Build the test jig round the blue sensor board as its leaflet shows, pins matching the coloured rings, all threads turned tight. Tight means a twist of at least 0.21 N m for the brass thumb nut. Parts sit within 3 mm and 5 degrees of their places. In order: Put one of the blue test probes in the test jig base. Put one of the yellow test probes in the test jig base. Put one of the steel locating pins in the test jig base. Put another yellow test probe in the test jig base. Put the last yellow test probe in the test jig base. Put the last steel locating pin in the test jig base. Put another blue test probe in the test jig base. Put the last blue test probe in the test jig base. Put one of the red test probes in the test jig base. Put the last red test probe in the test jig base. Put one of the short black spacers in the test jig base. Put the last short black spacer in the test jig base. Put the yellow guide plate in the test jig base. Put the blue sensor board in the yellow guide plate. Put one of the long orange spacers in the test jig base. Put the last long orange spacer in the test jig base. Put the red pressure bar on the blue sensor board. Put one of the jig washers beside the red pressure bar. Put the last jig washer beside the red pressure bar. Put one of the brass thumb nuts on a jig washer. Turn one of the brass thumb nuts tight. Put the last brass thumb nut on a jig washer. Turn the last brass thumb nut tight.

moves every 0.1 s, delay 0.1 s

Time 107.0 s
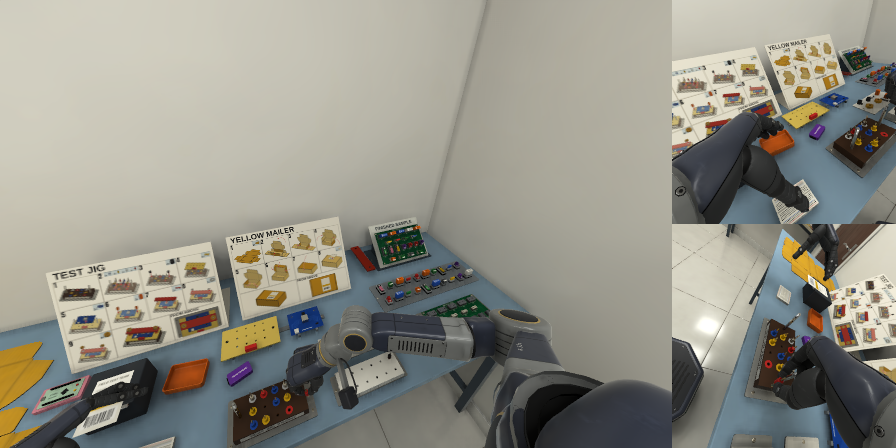C531 R484655313501600500401501488000t515537624i516558626m507544565r490542557l478542552e586601314 L399642292553583519506519402096t515512623i521394624m504394625r487393622l472396602e413626195

R476508491500492501500
R484512494
R493514496
R499509498500500500500
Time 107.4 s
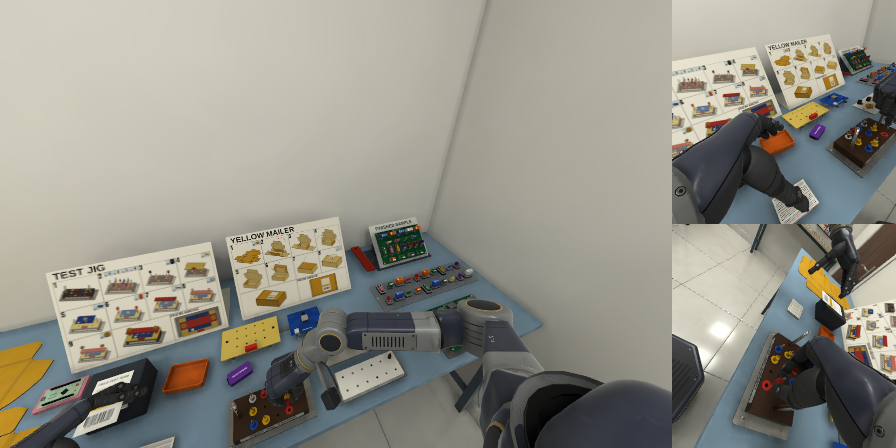C531 R474659310500600500403500474000t515537624i516558626m507544565r490542557l478542552e576602320 L399642292553583519506519402096t515512623i521394624m504394625r487393622l472396602e413626195

hold
hold
R501500499
Rt500507498
R501503499
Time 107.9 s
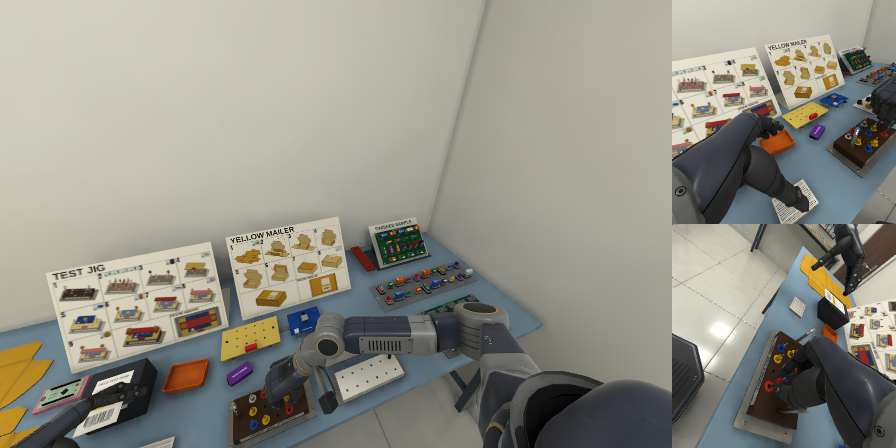C531 R473662310500600500403500474000t515537624i516558626m507544565r490542557l478542552e575603319 L399642292553583519506519402096t515512623i521394624m504394625r487393622l472396602e413626195

R501506499
R501507499
R501507499
R501508500
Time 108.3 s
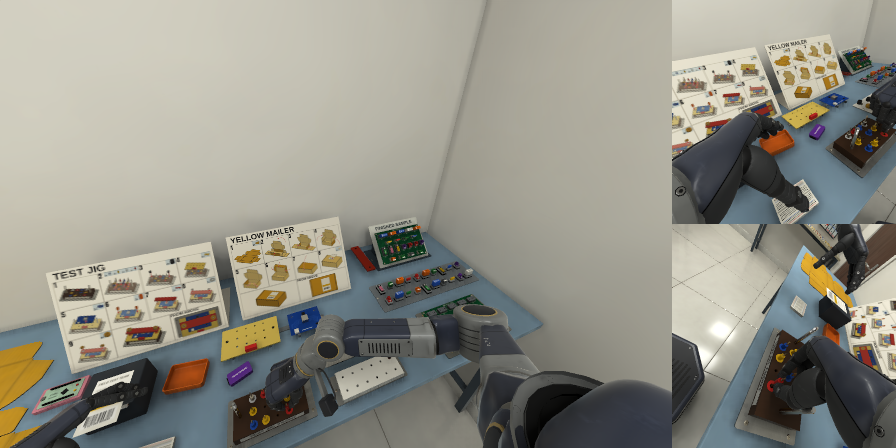C531 R473664310500600500403500474000t515537624i516557626m507544565r490542557l478542552e575604318 L399642292553583519506519402096t515512623i521394624m504394625r487393622l472396602e413626195

R502508500
hold
hold
hold
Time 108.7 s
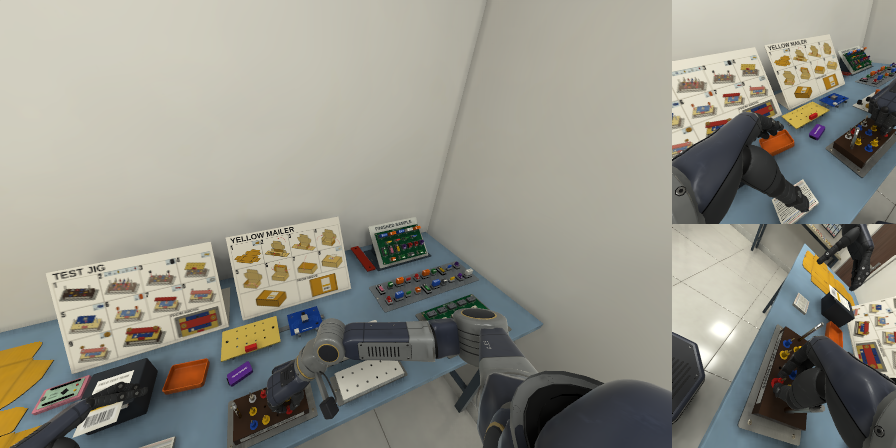C531 R473667310500600500403500474000t515537624i516557626m507544565r490542557l478542552e575606318 L399642292553583519506519402096t515512623i521394624m504394625r487393622l472396602e413626195

R501500499t501504499i501496499
Rt500501500i500499500
R501500500t500498500i500502500
R501500500t500497500i500503500
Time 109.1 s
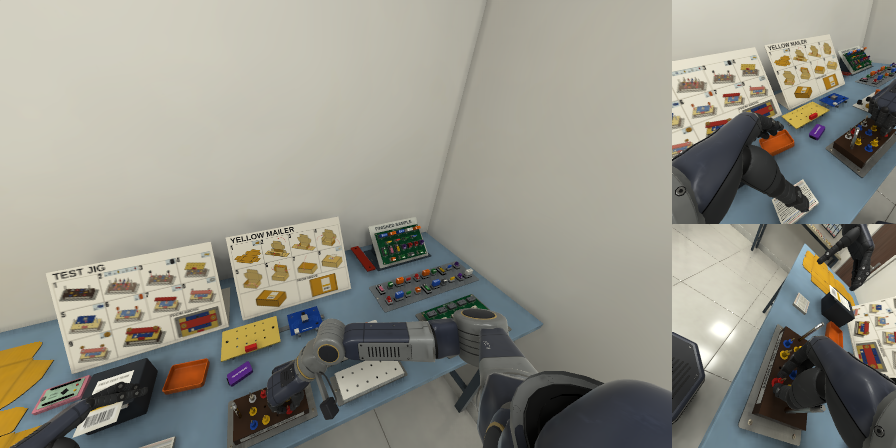C531 R473667310500600500403500474000t515536625i516558626m507544565r490542557l478542552e575606318 L399642292553583519506519402096t515512623i521394624m504394625r487393622l472396602e413626195

Rt500496500i499504500
Rt500495500i499505500m500500502r500500502l500500501
Rm500501504l500498504
Rm500500504r500497504l500499503
